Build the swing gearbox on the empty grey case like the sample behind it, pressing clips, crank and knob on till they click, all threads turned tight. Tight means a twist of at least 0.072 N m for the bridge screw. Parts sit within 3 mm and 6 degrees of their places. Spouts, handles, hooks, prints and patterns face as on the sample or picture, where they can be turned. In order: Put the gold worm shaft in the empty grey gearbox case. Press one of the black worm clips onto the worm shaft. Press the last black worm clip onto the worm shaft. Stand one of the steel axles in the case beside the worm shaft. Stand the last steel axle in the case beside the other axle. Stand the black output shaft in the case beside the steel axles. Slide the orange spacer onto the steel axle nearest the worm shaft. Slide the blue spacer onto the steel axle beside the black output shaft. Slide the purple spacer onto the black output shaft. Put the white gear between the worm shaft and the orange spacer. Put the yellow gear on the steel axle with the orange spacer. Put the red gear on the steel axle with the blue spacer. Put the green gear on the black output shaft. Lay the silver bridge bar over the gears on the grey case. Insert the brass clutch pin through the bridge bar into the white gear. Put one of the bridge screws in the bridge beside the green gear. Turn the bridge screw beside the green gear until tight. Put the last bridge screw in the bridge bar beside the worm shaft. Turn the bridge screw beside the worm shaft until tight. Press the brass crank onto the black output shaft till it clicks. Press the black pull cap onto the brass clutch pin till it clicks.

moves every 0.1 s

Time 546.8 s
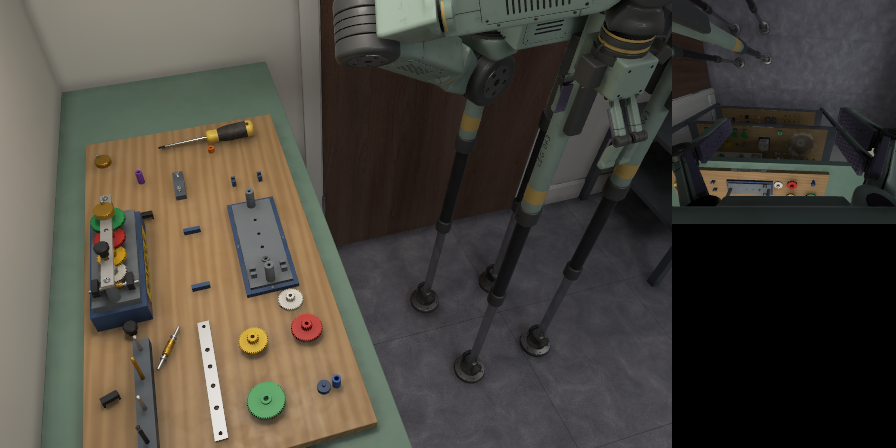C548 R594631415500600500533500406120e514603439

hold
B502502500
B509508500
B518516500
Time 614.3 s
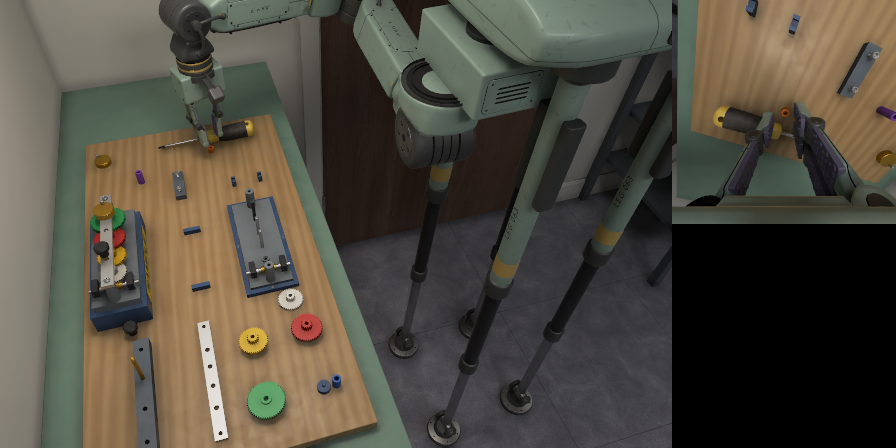C548 R439679476500600500420500441025e514631524

R500508498
R499514498
R499519499
R500518499
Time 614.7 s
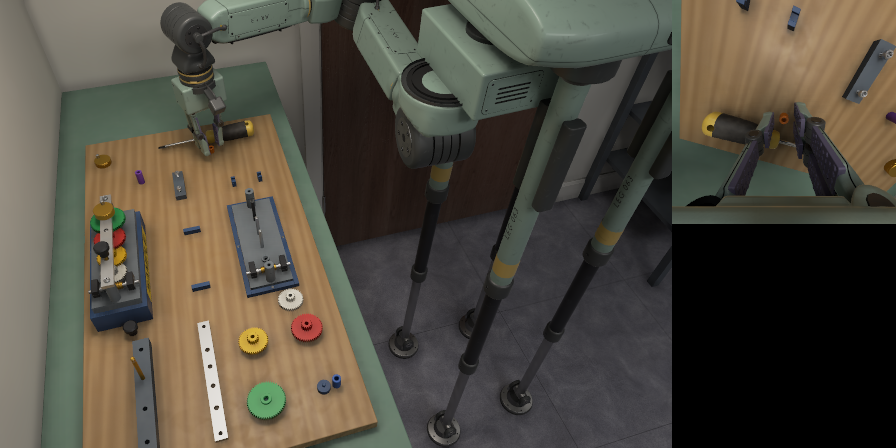C548 R438685476500600500420500441025e514633525

R500513499
R500506500
R500503500500500500475
hold
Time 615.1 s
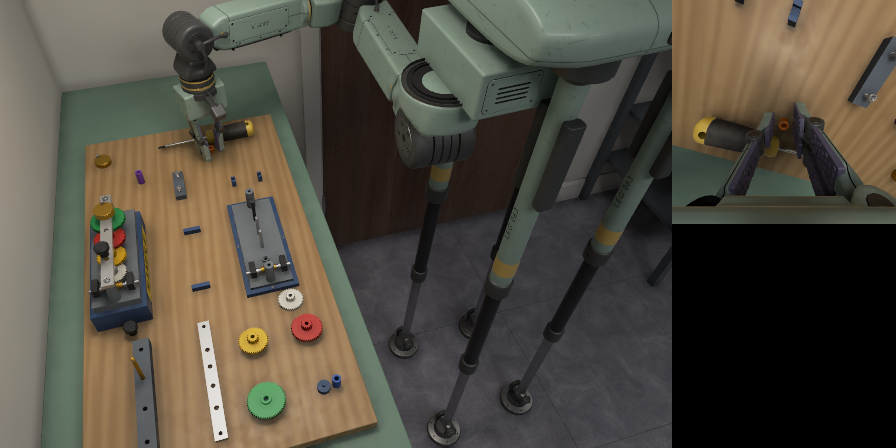C548 R438687476500600500420500441024e514635525

hold
hold
hold
hold
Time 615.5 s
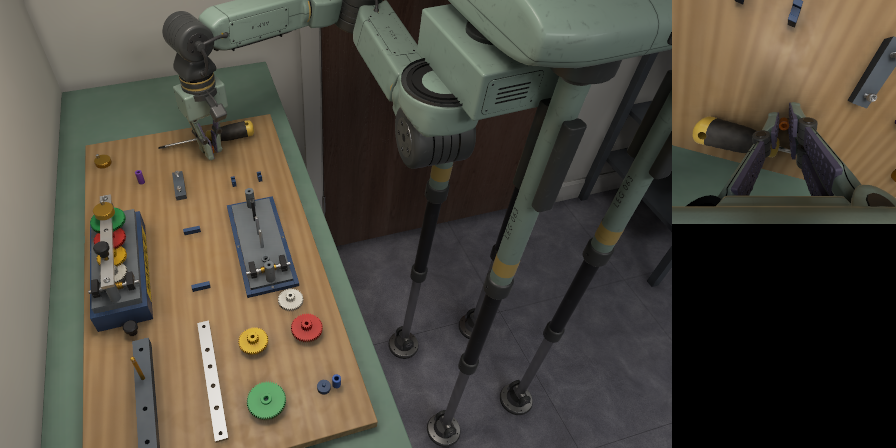C548 R438688476500600500420500441012e514635525

hold
hold
hold
R500494500
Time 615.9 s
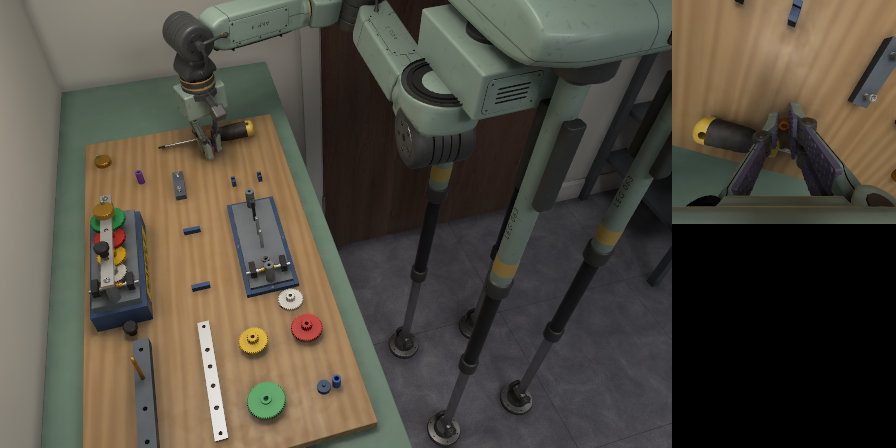C548 R438687476500600500420500441012e514635525

R501487500
R503474495500501500500
R506463488500503500500
R511460474500506500500
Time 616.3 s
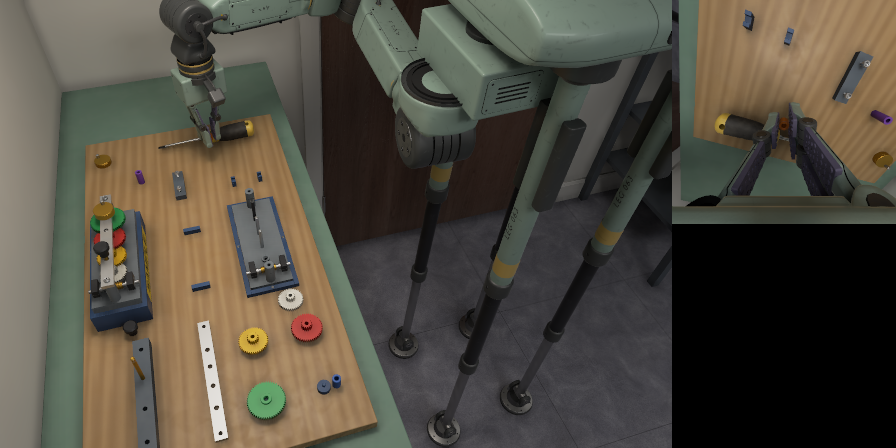C548 R440677473500600500418500442012e514630524

R517464462500508500500
R522475451500510499500
R526488445500512499500
R527496441499513499500e486477484
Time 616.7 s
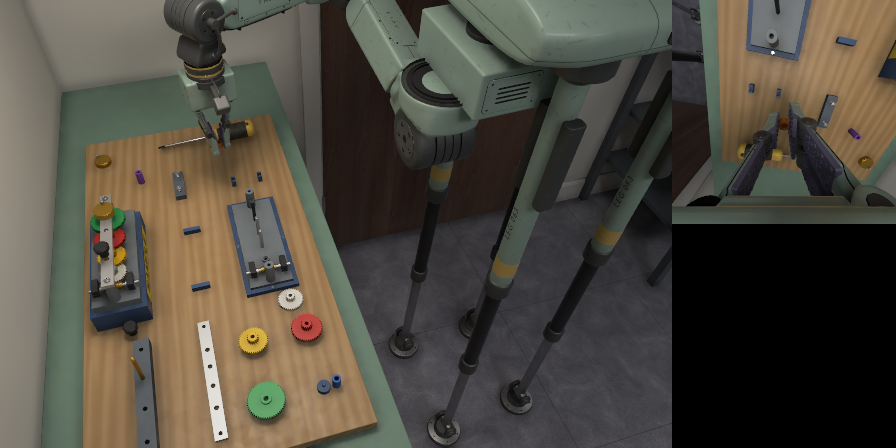C548 R450666451500600501410500457012e510620519

R528500440499513500500e479485483
R527501441499513500500e471495482
R527501441499513500500e462504479
R527500441499513499500e461499474
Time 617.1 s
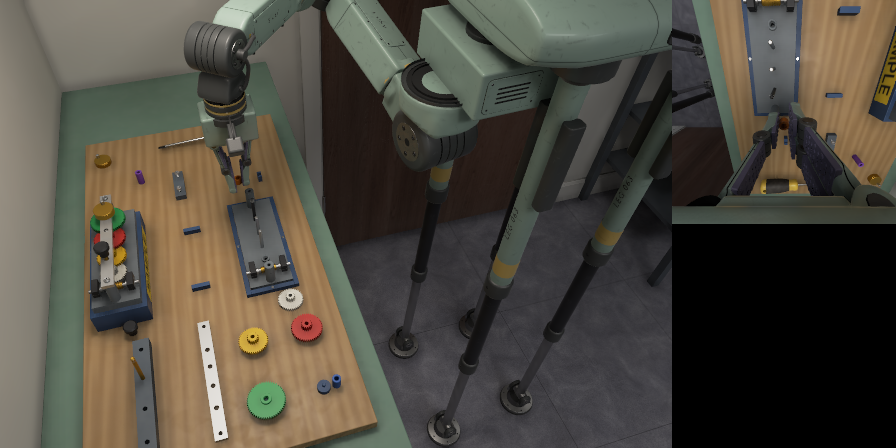C548 R462666427499600501403500474012e499616511

R526501444499513499500e460501470
R521505454499510500500e466502472
R515511466499507500500e473507478
R509513480499505500500e480512487
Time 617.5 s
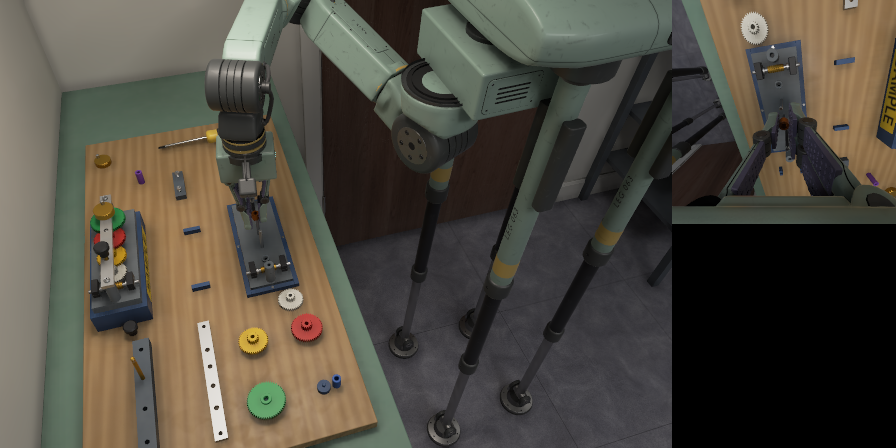C548 R470669409500600500401500487012e485616499

R505513490e486515494
R501508497e494510500
hold
hold
hold
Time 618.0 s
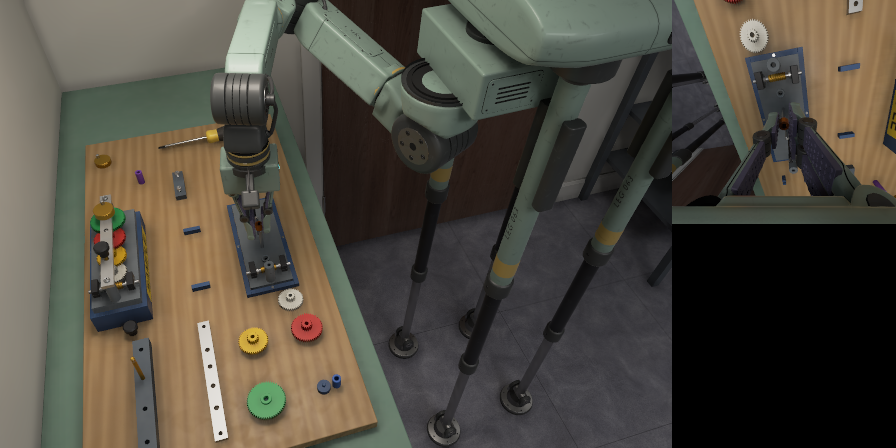C548 R471672408500600500401500488012e481620497

hold
R500501500
R500502500500500499500
R500504500
R500505500
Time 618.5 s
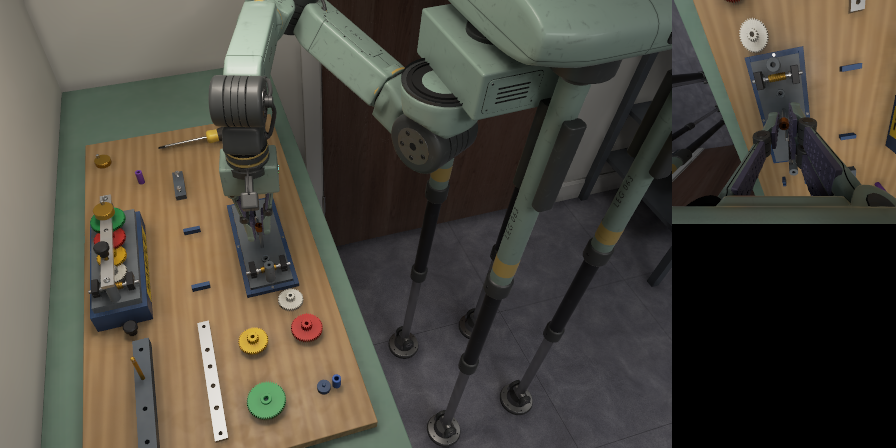C548 R471673408500600500401500488012e481620497

R501506500
R501506500
R500505500
hold
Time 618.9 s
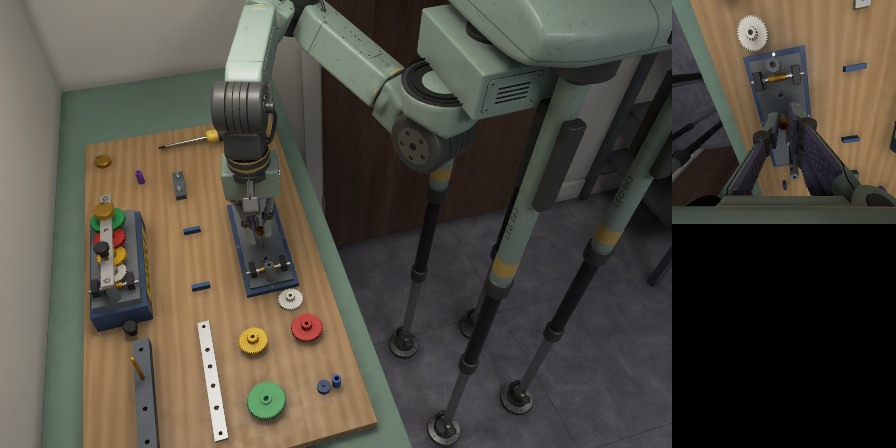C548 R471675408501600500401500489012e480621498

hold
hold
R500504500
R500509500
R500515500
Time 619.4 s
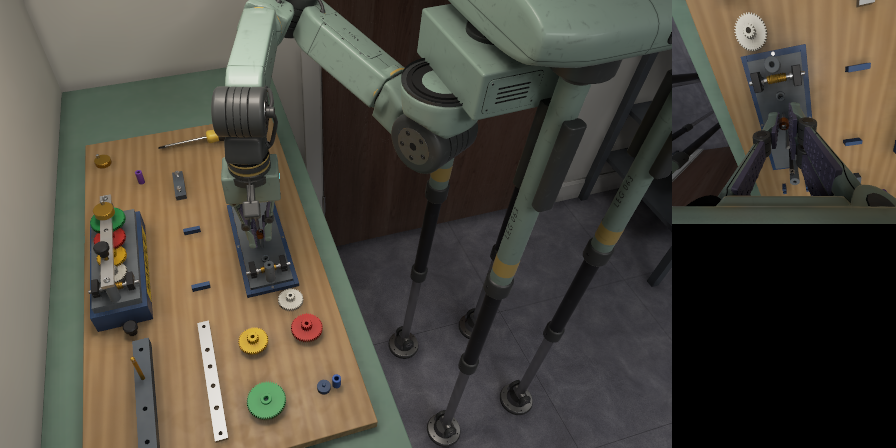C548 R471678408500600500401500488012e480622498

R500518500
R500516500
R501511500
R500506500
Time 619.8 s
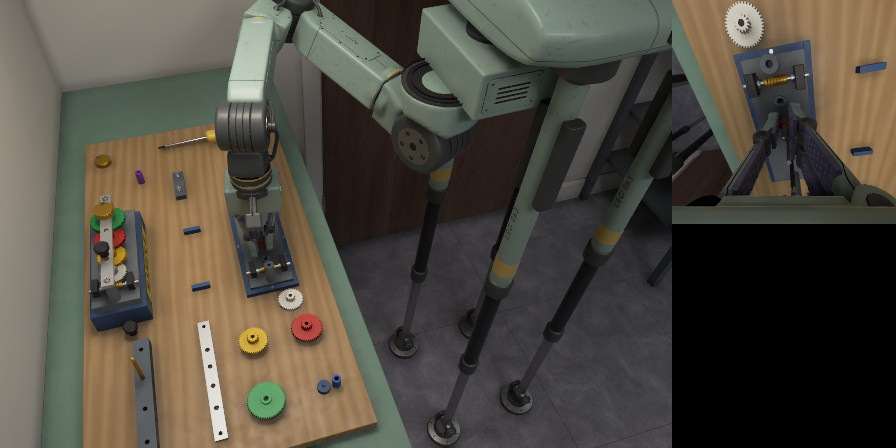C548 R471684408500600500401500488012e479625498

R500503500500500500510
R500501500500500500507
hold
hold
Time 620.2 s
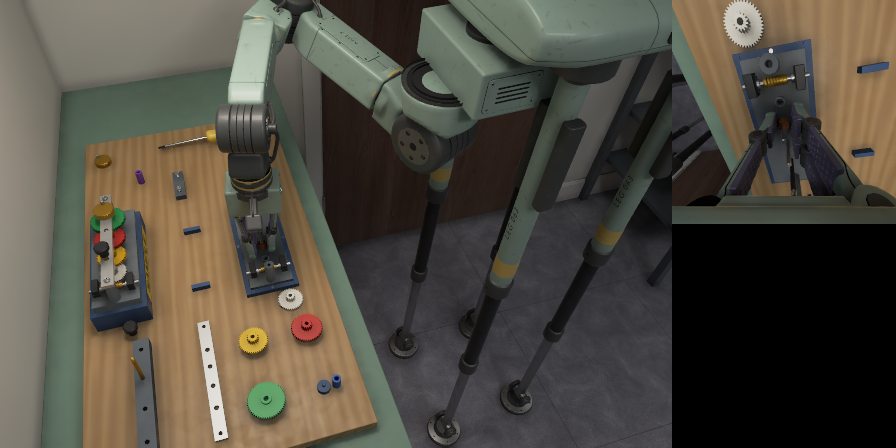C548 R471684408500600500401500488019e479625498

R500499500
R500493500
R500485500
R500473500
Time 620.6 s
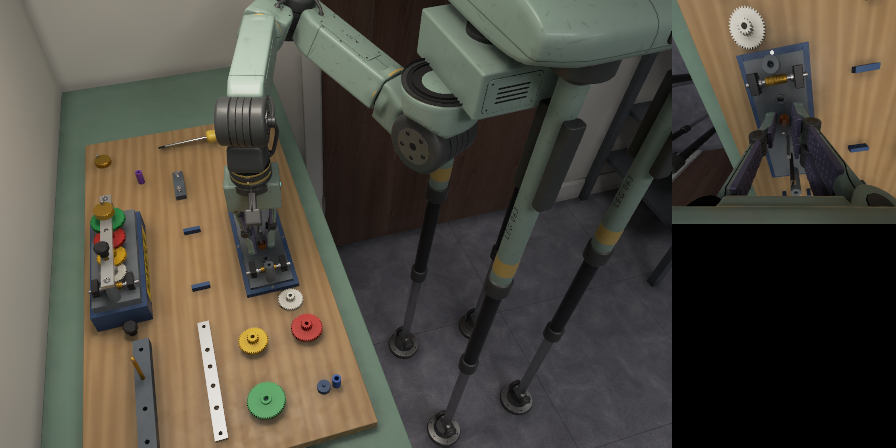C548 R471680408500600500401500488019e480624498

R500464499501501500506
R503466494501505500500
R507473486500511500500
R514485473500520500500e486489475
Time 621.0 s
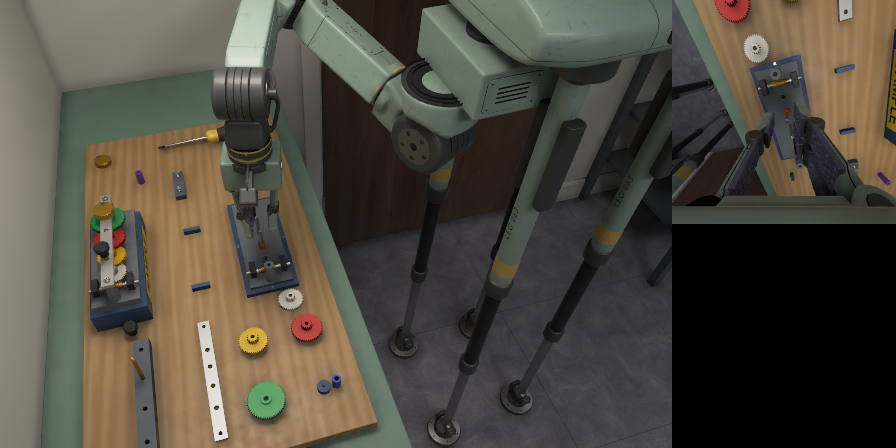C548 R473667404500600500400500500025e481616495

R520495460500528500500e475495463
R525500450500535500500e467501450
R528500444500541500500e468500439
R530501442500543500500e470504433
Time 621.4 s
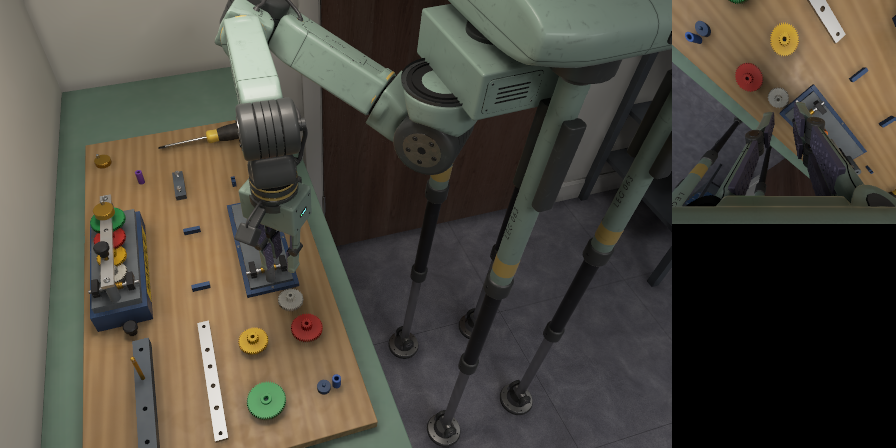C548 R484666383500600501413500550025e469615474

R530503443500543500500e476505432
R531510441499544500500e481507429
R530519442499544500500e489507431
R526527449499539500500e492516438
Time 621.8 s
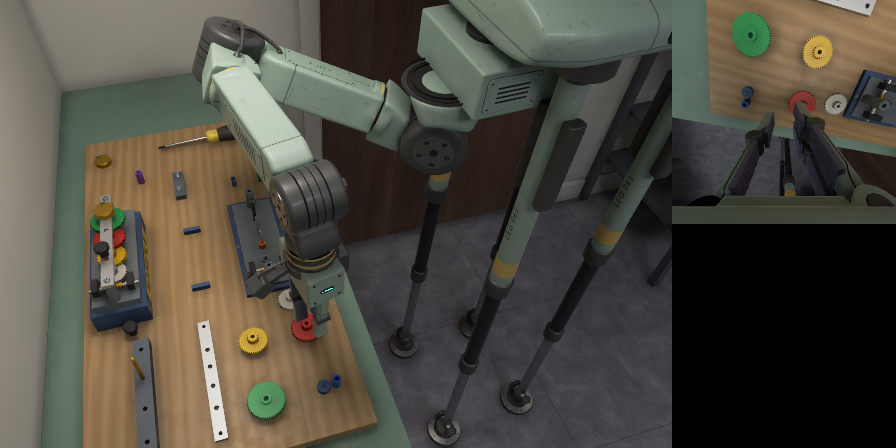C548 R497672359500600501458499591025e461617444

R523531455499533500500e496517446
R517527468499524500500e499511463
R510518480499516500500
R503507492
